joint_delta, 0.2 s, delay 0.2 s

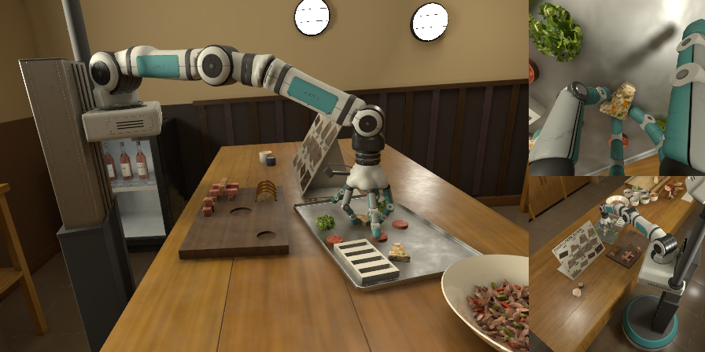R joints 36 84 33 0 63 -34, 653 -434 20, 0 0 -100, 100 -4 0, 41, tips 0 -28 147, 112 -36 130, 17 23 147, -17 23 147, -111 -36 131. Torso joints 878. Base. Camera 210 -1129 402, 24 92 -30, 96 -27 -7

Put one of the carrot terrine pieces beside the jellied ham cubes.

R500501498500501499476t500507499i501500499m496495499r505494499l499500498 B500500500
